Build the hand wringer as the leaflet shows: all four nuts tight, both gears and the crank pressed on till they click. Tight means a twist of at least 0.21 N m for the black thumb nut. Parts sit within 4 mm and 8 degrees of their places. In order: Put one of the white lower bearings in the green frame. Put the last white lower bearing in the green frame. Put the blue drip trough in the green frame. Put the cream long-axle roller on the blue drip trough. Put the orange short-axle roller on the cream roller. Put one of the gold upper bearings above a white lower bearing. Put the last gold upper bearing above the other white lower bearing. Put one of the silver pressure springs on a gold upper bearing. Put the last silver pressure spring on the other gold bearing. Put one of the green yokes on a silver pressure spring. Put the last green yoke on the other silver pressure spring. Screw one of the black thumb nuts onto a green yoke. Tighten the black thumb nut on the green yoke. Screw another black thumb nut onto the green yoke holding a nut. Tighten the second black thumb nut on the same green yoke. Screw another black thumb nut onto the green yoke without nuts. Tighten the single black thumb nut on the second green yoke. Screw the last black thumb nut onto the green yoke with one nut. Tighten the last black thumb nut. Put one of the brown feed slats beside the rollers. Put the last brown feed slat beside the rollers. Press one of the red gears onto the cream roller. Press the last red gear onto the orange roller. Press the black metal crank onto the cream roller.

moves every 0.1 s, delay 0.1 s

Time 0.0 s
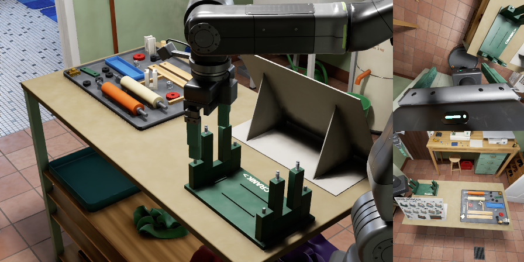C531 R507635466500600500544500590110e594560440

hold
B500501499
B500503495
B500507489
B500510483
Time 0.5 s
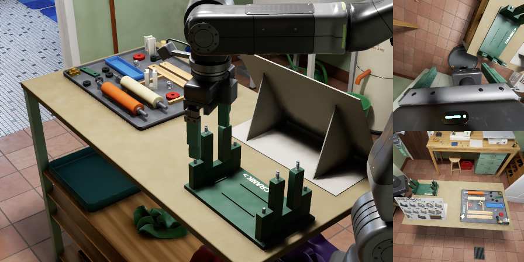C531 R507635467500600500546500589110e594560439

B501513478
B501517473
B501520468
B501523463
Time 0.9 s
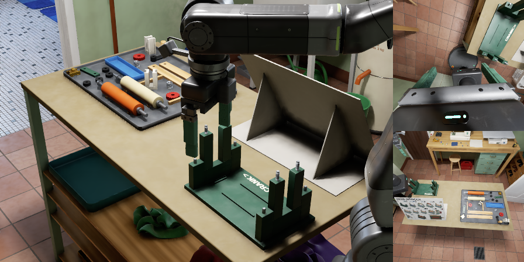C531 R506635468500600500553500585110e590560433

B501526458
B502529454
B502531449
B502534445
